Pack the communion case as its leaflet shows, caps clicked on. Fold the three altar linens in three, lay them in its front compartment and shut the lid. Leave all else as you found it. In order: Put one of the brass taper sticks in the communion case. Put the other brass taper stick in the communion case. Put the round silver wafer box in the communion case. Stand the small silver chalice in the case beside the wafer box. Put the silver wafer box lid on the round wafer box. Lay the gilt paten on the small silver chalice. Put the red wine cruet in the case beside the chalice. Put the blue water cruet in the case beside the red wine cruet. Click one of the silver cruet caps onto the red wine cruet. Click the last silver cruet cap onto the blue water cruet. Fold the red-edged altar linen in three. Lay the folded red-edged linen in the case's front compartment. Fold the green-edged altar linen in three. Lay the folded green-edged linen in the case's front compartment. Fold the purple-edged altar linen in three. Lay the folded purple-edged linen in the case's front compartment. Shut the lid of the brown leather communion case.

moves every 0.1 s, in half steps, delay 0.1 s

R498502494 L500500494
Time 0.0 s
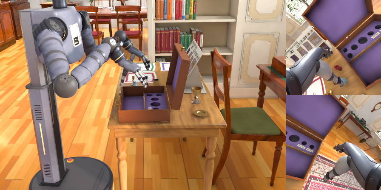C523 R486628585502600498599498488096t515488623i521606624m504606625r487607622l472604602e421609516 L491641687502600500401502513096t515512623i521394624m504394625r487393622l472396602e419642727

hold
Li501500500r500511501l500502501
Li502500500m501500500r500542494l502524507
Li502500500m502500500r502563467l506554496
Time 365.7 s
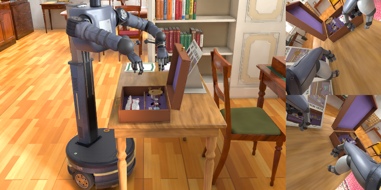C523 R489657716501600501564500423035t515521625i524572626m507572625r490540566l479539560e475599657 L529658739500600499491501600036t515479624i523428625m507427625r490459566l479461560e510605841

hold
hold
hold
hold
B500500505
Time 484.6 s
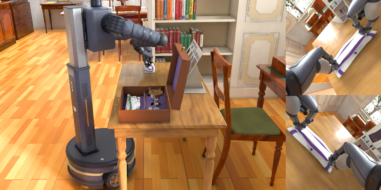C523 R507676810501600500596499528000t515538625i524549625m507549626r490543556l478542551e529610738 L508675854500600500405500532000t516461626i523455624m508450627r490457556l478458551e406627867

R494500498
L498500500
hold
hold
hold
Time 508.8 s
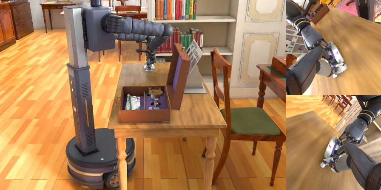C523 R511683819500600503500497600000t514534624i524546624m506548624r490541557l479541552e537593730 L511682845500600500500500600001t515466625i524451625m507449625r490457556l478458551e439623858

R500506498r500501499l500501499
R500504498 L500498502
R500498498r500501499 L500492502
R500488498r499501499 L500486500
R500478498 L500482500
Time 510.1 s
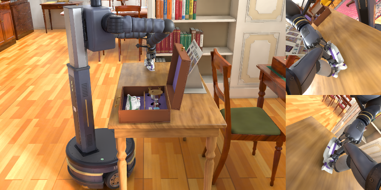C523 R511673819500600503500497600000t515535624i524547625m506548624r490543556l478542551e538585729 L511673845500600500500500600001t515466625i524451625m507449626r490457556l478458551e438620860

hold
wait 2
R498502500 L498502500
R498504500 L498506502
R496508502 L498510504
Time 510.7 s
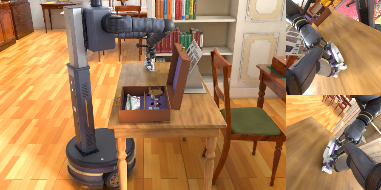C523 R511673819500600503500497600000t515535624i524547625m506548624r490543556l478542551e538586729 L511673845500600500500500600001t515466625i524451625m507449625r490457556l478458551e437620860

R492514504 L498514504
R492518506 L496518506
R492518506 L496520508
R496516510 L496516512
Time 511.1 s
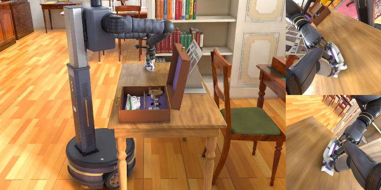C523 R510676820500600503500497600000t515535624i524547625m506548624r490543556l478542551e537589731 L510677846500600500500500600001t515466625i524451625m507449626r490457556l478458551e437621859

R500512512 L498512514
R500510516 L500512518
R500510518 L502510518
R502508514e494502516 L502508516
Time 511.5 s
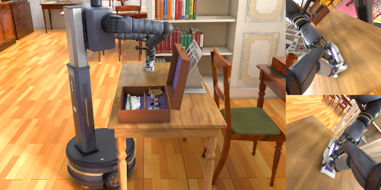C523 R509679823500600503500497600000t515535624i524547625m506548624r490543556l478542551e536591734 L510680850500600500500500600001t515466625i524451625m507449626r490457556l478458551e438621859

R502506510e496500510 L502506510
R502504506e498500504 L502506506
R504506502e498502504 L502506502
R504506500e500502498
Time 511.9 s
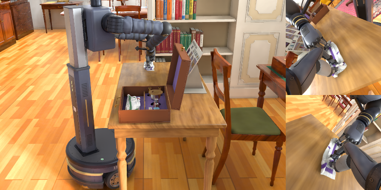C523 R510681825500600503500497600000t515535624i524547625m506548624r490543556l478542551e535591736 L510681852500600500500500600001t515466625i524451625m507449626r490457556l478458551e440621858

Re500502498 L500502502
R502500500 L500502502
L500502500
R502500498
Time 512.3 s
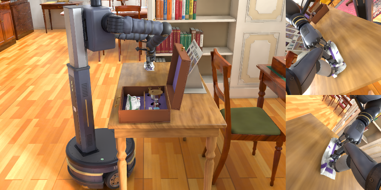C523 R511681825500600503500497600000t515535624i524547625m506548624r490543556l478542551e535591736 L510682852500600500500500600001t515466625i524451625m507449626r490457556l478458551e440621858

hold
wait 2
R500500498t501508497i499498499m500498499r500500501
R500500494t501499499i501509502m500509501r500500503l501498502
R500500492t500488500i502521502m500521501r500498508l500499504
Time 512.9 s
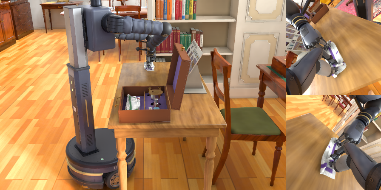C523 R511681825500600503500497600000t515536623i525550625m507551625r490542557l478541552e535591735 L510682852500600500500500600001t515466625i524451625m507449625r490457556l478458551e440621858

R502498494t500483501i500521501m500518500r500499506l500498505
R502498496i499517499m500516500
R500498494i498510499r500500502l500500502
R500500494t500498500i499505499r500500502l501500502
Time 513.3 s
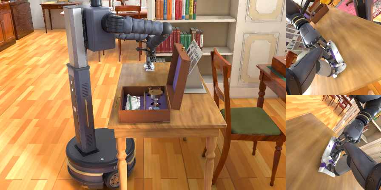C523 R511681823500600503500497600038t515520624i524572626m506573625r490541563l478539556e536591734 L510682852500600500500500600001t515466625i524451625m507449625r490457556l478458551e440621858

R502500494
R502498494r500500502l501500502
R500498494r500499501
R500498496
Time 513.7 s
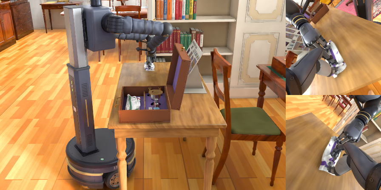C523 R511681822500600503500497600040t515519624i524574625m506574625r490541566l479539559e536591733 L510682852500600500500500600001t515466625i524451625m507449625r490457556l478458551e440621858

R500500496l500500501
R502500496
hold
hold
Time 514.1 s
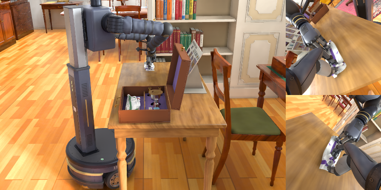C523 R511681821500600503500497600040t515519624i524574625m506574625r490540566l478539560e537591732 L510682852500600500500500600001t515466625i524451625m507449625r490457556l478458551e440621858

hold
R500504502
R500512502
R498518500
R498518500
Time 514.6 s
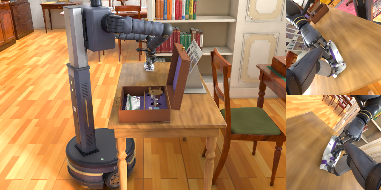C523 R511683822500600503500497600040t515519624i524574625m506574625r490540566l478539560e536593732 L510682852500600500500500600001t515466625i524451625m507449625r490457556l478458551e440621858

R500516502
hold
R502512498 L502502502
R502510498t501503500i500499500m500498500
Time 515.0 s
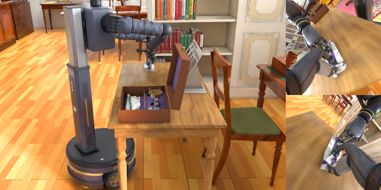C523 R511683822500600503500497600041t514518624i524574625m506574625r490540566l478539560e536593733 L510682852500600500500500600001t515466625i524451625m507449625r490457556l478458551e440621858

R502508498t501508499i500497500m500496499r500500498l501500498
Rt501510499i500496500m500495499r500500497
Rl501500497
Rt501504500r500500497
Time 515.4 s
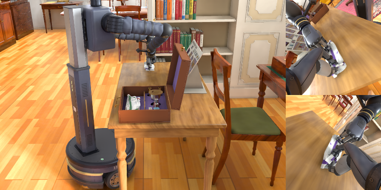C523 R511684822500600503500497600030t515525623i524572625m506570624r490540563l479539557e536593733 L510682852500600500500500600001t515466625i524451625m507449625r490457556l478458551e440621858

Rt501500501i500498500r500500497l500500498
Rt500499501l500500498
Rr500501499l500501499
Ri500499500m500499501r500501500
R500508500t501502500i500497500m500497500r500501501l500500501
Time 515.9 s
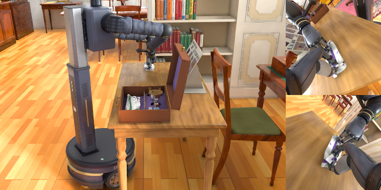C523 R511683822500600503500497600028t515526624i524570625m506569625r490541561l479540555e536593733 L510682852500600500500500600001t515466625i524451625m507449625r490457556l478458551e440621858

R500508502t501507499i499495499m500495499r500501499l500500499
Rt501508499i499495499m500495499r500501498l500501498
R500508504t501508498i500496499m500496499r500501497
Ri500496500m500496500r500501497l500501498
R500506504t500504500l500501498
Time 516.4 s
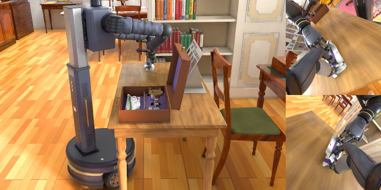C523 R511684823500600503500497600015t516534622i523565624m506563624r490542559l478541553e536594734 L510682852500600500500500600001t515466625i524451625m507449625r490457556l478458551e440621858

R500508502t500503500i500497500r500501498
R500508502t500503500i500497500m500498500
R500508502t500504499m500497499
R500510504i500497499
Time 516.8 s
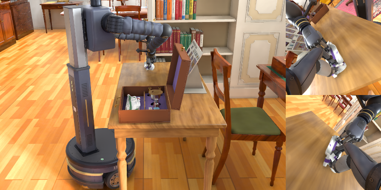C523 R511684824500600504500496600009t516536622i523561624m506560624r490543556l478542551e535594734 L510682852500600500500500600001t515466625i524451625m507449625r490457556l478458551e440621858

Ri500498500m500497500l500500499
R500510502t500503499
R500510502i500499500
R500510502t501504499i500499500m500499500
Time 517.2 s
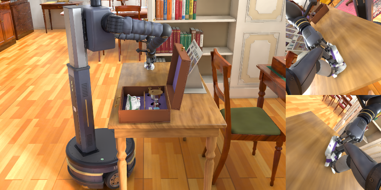C523 R511684825500600504500496600005t515537622i523558624m506557623r490543556l478542551e535594735 L510682852500600500500500600001t515466625i524451625m507449625r490457556l478458551e440621858

R500510502
R500510504
Rm500499500
hold
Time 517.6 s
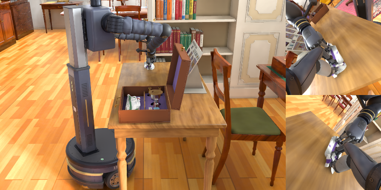C523 R511684826500600504500496600004t515538622i523557623m506556623r490543556l478542551e535594736 L510682852500600500500500600001t515466625i524451625m507449625r490457556l478458551e440621858

R502508500
Rt501504499
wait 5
R500506498
R500502498 L500500500
R500498500i500499500 L500498500
R500492500 L500494500
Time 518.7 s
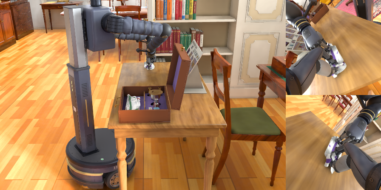C523 R511684825500600504500496600003t516539622i523557624m506556623r490543556l478542551e535593736 L510682852500600500500500600001t515466625i524451625m507449625r490457556l478458551e440621858

R498484498t500503500 L500490500
R498476498 L500484500
R500472500m500498500 L500478500
R500468500t500504499i500498500 L500474500
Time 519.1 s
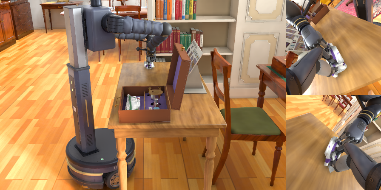C523 R511680825500600503500497600002t516540622i523557624m506556623r490543556l478542551e536590735 L510679852500600500500500600001t515466625i524451625m507449625r490457556l478458551e439620859

R500468500 L500474500
R500472500i500497500m499498500 L500476500
R500476500t500505499m499497499 L500478500
R500484500i499497499 L500484500
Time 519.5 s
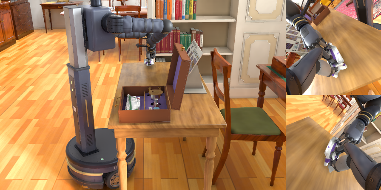C523 R511673825500600503500497600001t516540623i524557625m506555624r490543556l478542551e537586734 L511673852500600500500500600001t515466625i524451625m507449625r490457556l478458551e439618861

R500490500i499497499m500497499 L500492500
Rt500506498i499496499
L500498500
Rm500496499
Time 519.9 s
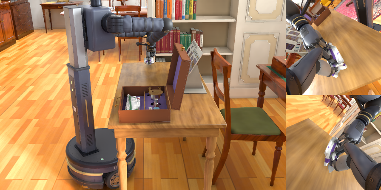C523 R511671825500600503500497600001t516540623i523556625m506555624r490543556l478542551e537584734 L511672852500600500500500600001t515466625i524451625m507449625r490457556l478458551e438618861

hold
R498498500
R498496498t500507498 L498496498
R498490496i500496499 L496492498e494494508
R496482494500498500500 L494484494500498500500
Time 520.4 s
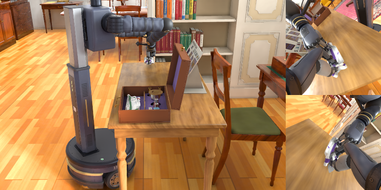C523 R511671825500600503500497600001t516539623i523556625m506555625r490543556l478542551e537584734 L510671851500600500500500600001t515466625i524451625m507449625r490457556l478458551e438618862

R494474492m500496498 L492474490
R492466486500496500500t500508497i499495498e504468490 L488464488500496500500e492500508
R490460482500494500500e506460488 L482460484500494500500e472498518
R484460474500490500500 L474462474500490500500
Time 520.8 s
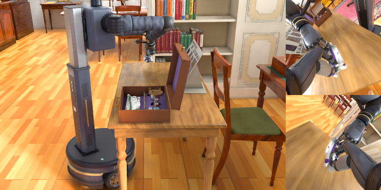C523 R510664823500600504497496600001t516539623i524555625m506555625r490543556l478542551e538577732 L508664849500600500498500600001t515466625i524451625m507449625r490457556l478458551e433617864

R478464468500486500500 L466464466498486500500
R476466464500486500500 L462466460498484500500
R471472460500484500500 L457470459500484502500
R471474458500484500500 L457472459500484500500
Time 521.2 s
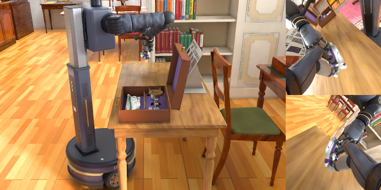C523 R505657816500600504487496599001t516539623i523555625m506555625r490543556l478542551e539571726 L501657842500600500487500599001t515466625i524451625m507449625r490457556l478458551e422619869

R473472460498484500500e500458480 L459474459498484500500
R476474464498484500500e496454488 L462476460498486500500
R476478468500486500500 L464476464498486500500
R480482472500488502500 L470480470500488502500
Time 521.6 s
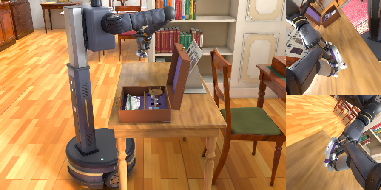C523 R499651808500600504475496597001t516539623i523555625m506555625r490543556l478542551e539563721 L492651833500600500476500597001t515466625i524451625m507449625r490457556l478458551e413619871

R486486478498490502500 L478486476500492502500
R492490486498494500500 L486492484498494500500
R494494492500496500500 L492494492498496500500
hold
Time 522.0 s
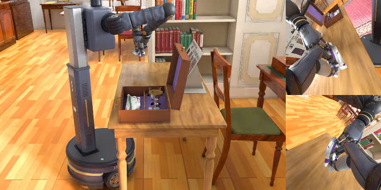C523 R496648803499600503469497595001t516539623i523555625m506555625r490543556l478542551e539559720 L487648828500600500470500595001t515466625i524451625m507449625r490457556l478458551e410619872

hold
R500500500
hold
hold
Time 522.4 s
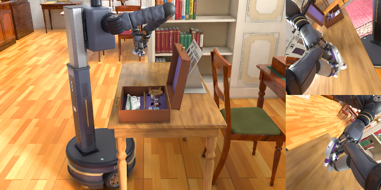C523 R496648803499600504469496595001t516539623i523555625m506555625r490543556l478542551e539559720 L487648828500600500469500595001t514466625i524451625m507449625r490457556l478458551e410619872

B500500496
B500500488
B500500477
R502500498 B500500468
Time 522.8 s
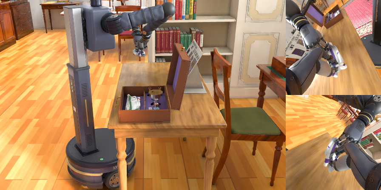C523 R497648800499600503472496596001t516539623i523555625m506555625r490543556l478542551e538559715 L490648826500600500473500596001t515466625i524451625m507449625r490457556l478458551e414619872

L502500496 B500500460
B500500453
R500500498 B500500446
B500500439
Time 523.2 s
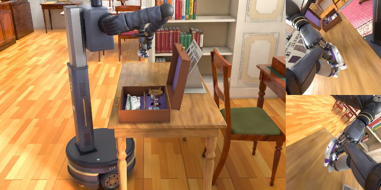C523 R505648788500600504486496599001t516539623i523555625m506555625r490543556l478542551e532559698 L501648814500600500487500599001t515466625i524451625m507449625r490457556l478458551e432619870

B500500433
B500500428
R500500498 L500498498 B500500425
B500500422
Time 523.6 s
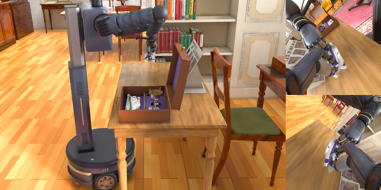C523 R512648767501600504508496600001t516539623i523555625m506555625r490543556l478542551e520559674 L514648793500600500508500600001t515466625i524451625m507449625r490457556l478458551e459619863

B500500420
B500500419
B500500420
B500500421
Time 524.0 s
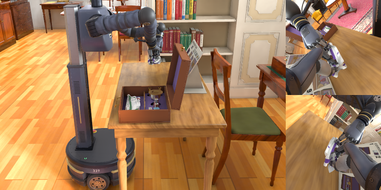C523 R515648742501600503532496595001t515539623i523555625m506555625r490543556l478542551e499559650 L523648767500600500532500595001t515466625i524451625m507449625r490457556l478458551e487619849

B500500423
B500500427
B500500431
B500500436
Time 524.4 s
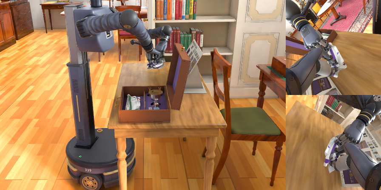C523 R512648720502600503552496585001t515539623i523555625m506555625r490543556l478542551e476559633 L525648742500600500553500585001t515466625i524451625m507449625r490457556l478458551e508619830

Ri499496499 B500500442
B500500450
L500500502 B500500457
B500500465
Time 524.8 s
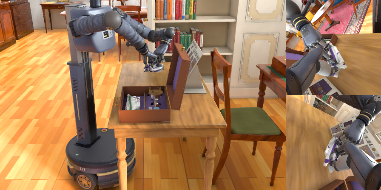C523 R506648704503600503565496576001t515539623i523555625m506555625r490543556l478542551e457559625 L523648725500600500566500575001t515466625i524451625m507449625r490457556l478458551e521619814

B500500474
R500500502 L500500502 B500500483
L500500504 B500500492
hold
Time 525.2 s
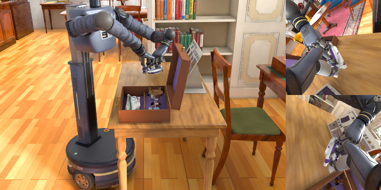C523 R504648699503600503569496572001t515539623i523555625m506555625r490543556l478542551e450559622 L522648719500600500570500571001t515466625i524451625m507449625r490457556l478458551e524619808

R502498502
hold
R500500500
hold
L500500500
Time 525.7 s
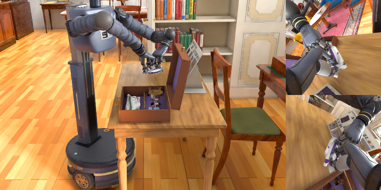C523 R504648700503600502569496572001t515539623i523555625m506555625r490543556l478542551e451559623 L522648719500600500570500572001t515466625i524451625m507449625r490457556l478458551e524619808

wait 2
R496500496500498500500 L496500496500498500500
R494498490500496500500 L490498492500496500500
R488498482500492500500e486486494 L480498488500492500500
R480498474500488500500e476488486 L472498482500488500500
